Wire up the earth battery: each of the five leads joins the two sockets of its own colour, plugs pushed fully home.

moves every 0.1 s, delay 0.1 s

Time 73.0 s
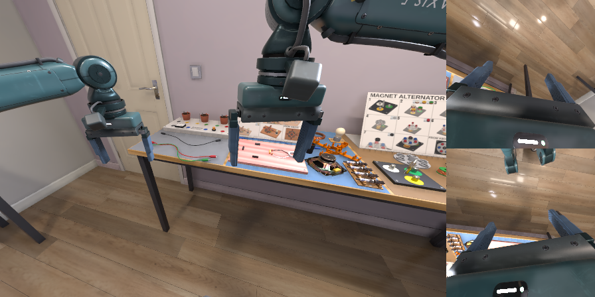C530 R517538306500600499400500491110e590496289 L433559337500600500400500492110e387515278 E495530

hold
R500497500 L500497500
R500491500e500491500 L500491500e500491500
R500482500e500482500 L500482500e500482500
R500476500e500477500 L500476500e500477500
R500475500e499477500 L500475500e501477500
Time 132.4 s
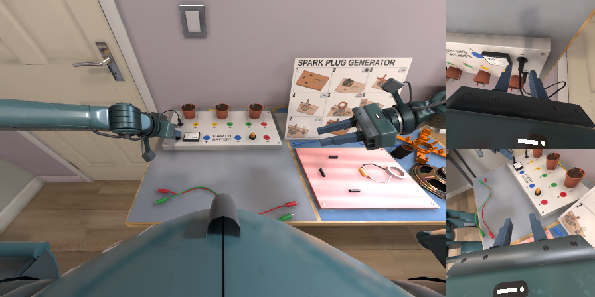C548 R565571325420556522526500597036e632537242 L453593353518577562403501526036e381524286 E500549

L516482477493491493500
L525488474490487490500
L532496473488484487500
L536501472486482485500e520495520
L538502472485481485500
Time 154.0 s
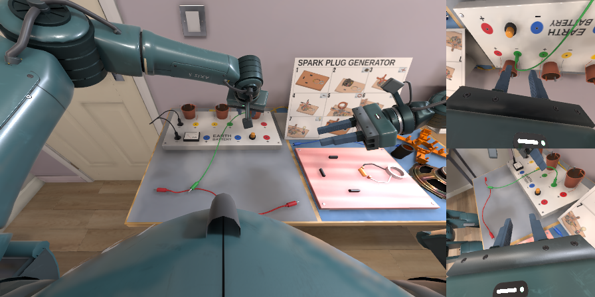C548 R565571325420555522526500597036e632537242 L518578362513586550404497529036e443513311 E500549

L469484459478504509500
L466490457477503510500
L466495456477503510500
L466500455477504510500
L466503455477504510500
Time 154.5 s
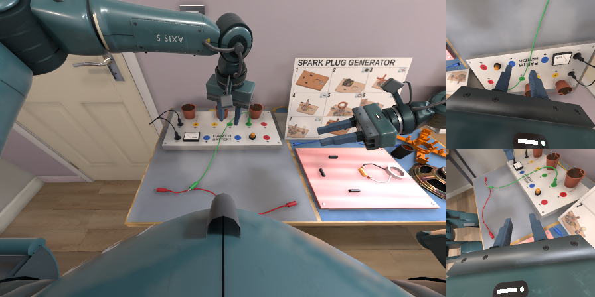C548 R565571325420555522526500597036e632537242 L501571339498599511407494537036e432508309 E500549

L466508456476504510500
L466513457476504510500e488509501
L467518460477503510500
L470524462477503511500
L474531466477504511500
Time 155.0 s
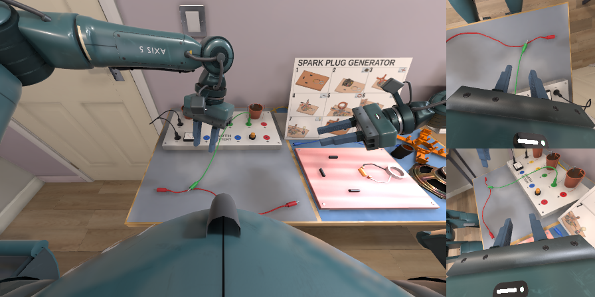C548 R565571325420556522526500597036e632537242 L483577317480593471411495546036e424512309 E500549

L478536472477504510500
L482538479479503509500e509532508
L487538484482503508500e513531507
L492532490486502506500
L495524494491501504500
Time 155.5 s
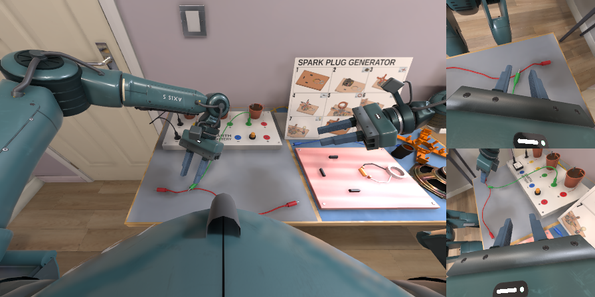C548 R565571325420556522526500597036e632537242 L473596304462571441415499553036e426528313 E500549

L498513498496501502500
L500506499
L500502500500500500500
hold
hold
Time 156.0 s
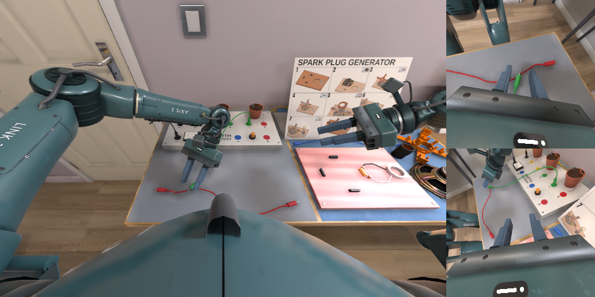C548 R565571325420556522526500597036e632537242 L472601303460566437415500553036e429534314 E500549

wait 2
L500500501500500500488
L501501502500502500500
L502503502500503500500
L502504503500503500500
L502504503500503500500
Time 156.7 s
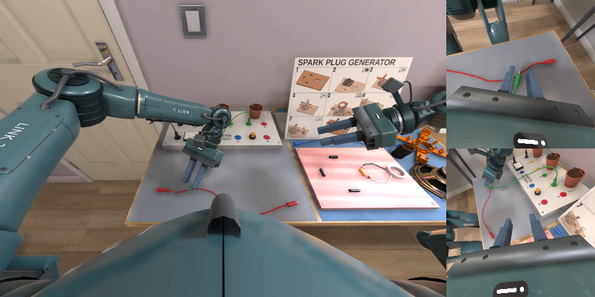C548 R565571325420556522526500597036e632537242 L473602304459566438417500555024e430535314 E500549

L502503503500504500500
L502503504500504500500
L502504504500503500500
L502504503500503500500
L501504501
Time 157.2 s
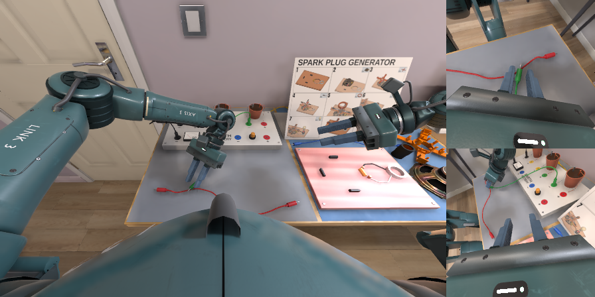C548 R565571325420556522526500597036e632537242 L474604306455566440420500560024e434536314 E500549

L500505500
L500506500
L500506500
L500505500
L500505500
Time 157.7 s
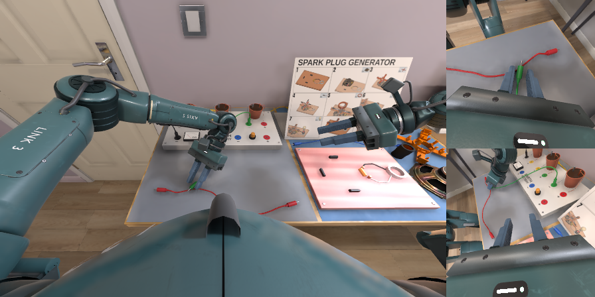C548 R565571325420556522526500597036e632537242 L474606306454566441421500562024e435538314 E500549

L500500500
hold
hold
hold
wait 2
L500499500500500500492
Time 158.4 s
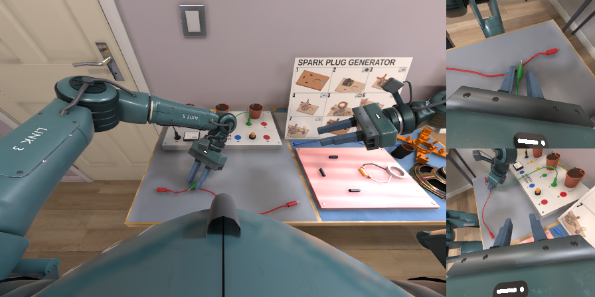C548 R565571325420556522526500597036e632537242 L474606306454566441421500562024e435538315 E500549

L500497500
L499497500
hold
L500501500500501501500
L500503500
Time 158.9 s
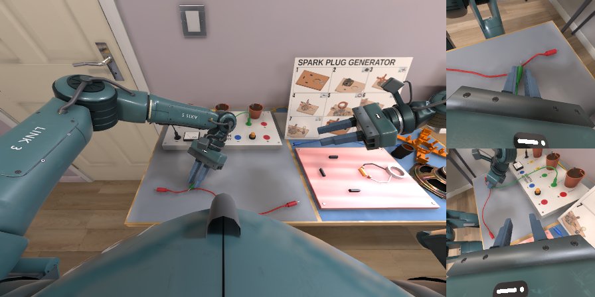C548 R565571325420556522526500597036e632537242 L474605306454566441421500562016e435537314 E500549

L500505500500500500500
L500506500
L500500500500500500500
hold
hold
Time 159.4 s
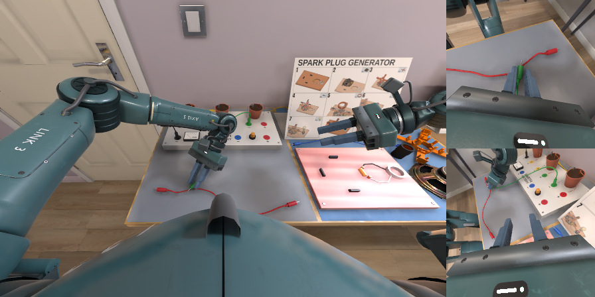C548 R565571325420556522526500597036e632537242 L474606306453566441422500562016e435538315 E500549

hold
hold
hold
L500500500500500500484
hold
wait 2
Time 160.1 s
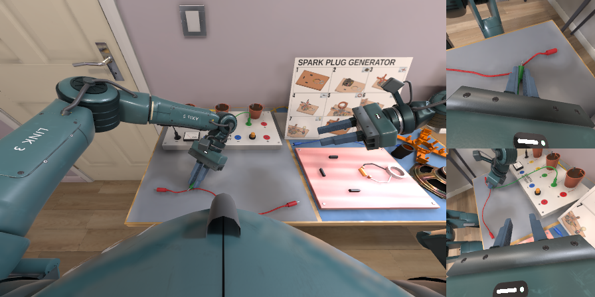C548 R565571325420556522526500597036e632537242 L474606306453566441422500562011e435538314 E500549

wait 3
L500499500
L500497501
L502491504503498499500
L504485509507496498500
L507479518512494498500
L511474527517492497500
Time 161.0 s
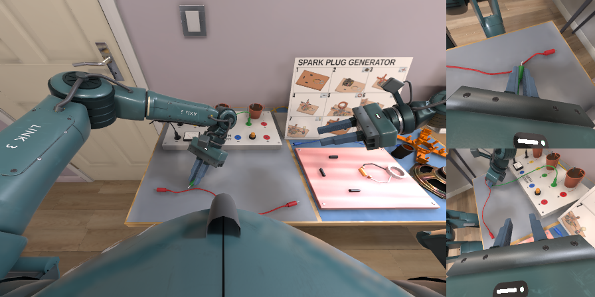C548 R565571325420556522526500597036e632537242 L475603308456569443420498560010e434535314 E500549

L515474535522489495500
L517476541525488495500
L518479545527487495500e501473496
L519483545527487494500e503476496
L520487545527487494500
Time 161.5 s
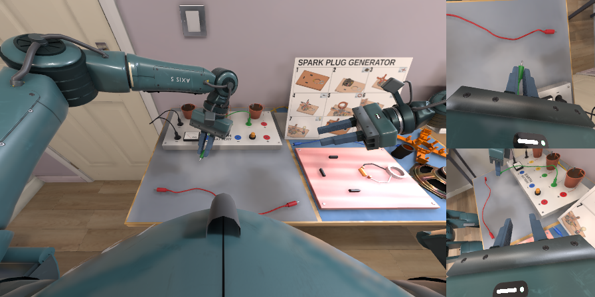C548 R565571325420556522526500597036e632537242 L483590328471591469409484539010e432521313 E500549

L520490545527487494500
L520492545527487495500
L520495545527487495500
L521500544527487495500
L520504543527487494500
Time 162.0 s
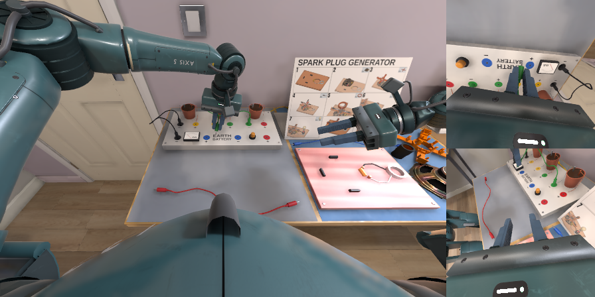C548 R565571325420556522526500597036e632537242 L494585352484598513402483506010e437514312 E500549

L520508541527488494500
L518513538525488495500
L515515531521490496500
L511515522516493497500
L506511512510496499500
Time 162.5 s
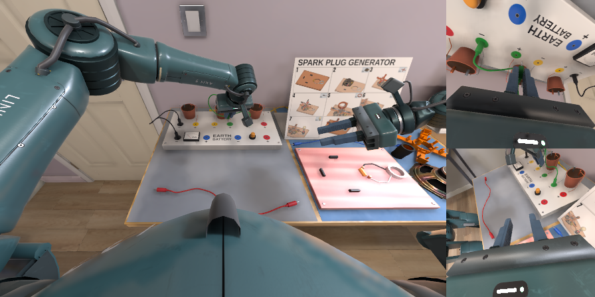C548 R565571325420556522526500597036e632537242 L504589373485584552402496478010e448517312 E500549

L502508505504498500500
hold
L500502500
L500501500500500500500
hold
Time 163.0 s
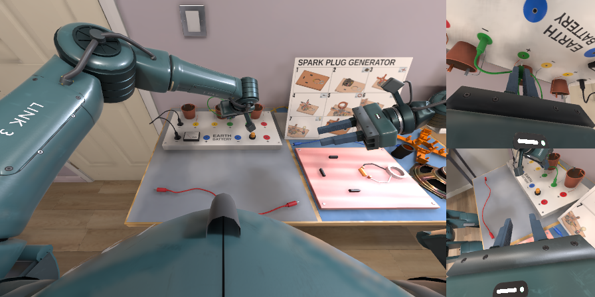C548 R565571325420556522526500597036e632537242 L506592376484579559403500474010e452520312 E500549

hold
hold
L500501499503500500500
L500502499506500501500e506496499
L500503499508500502500
L500504499507500503500
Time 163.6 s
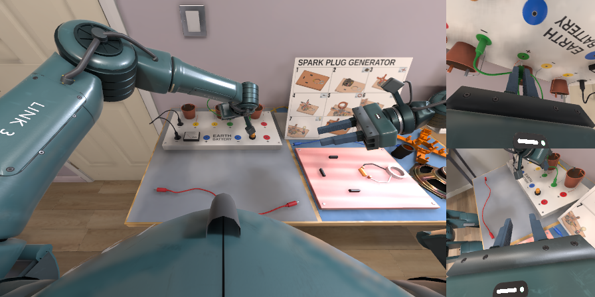C548 R565571325420556522526500597036e632537242 L506593376484575564403501474010e453519312 E500549

L499505499507500503500e504504500
L500505499505500502500e500507501
L501505499e497509502
L500505500e496509502
L499506500e500505501
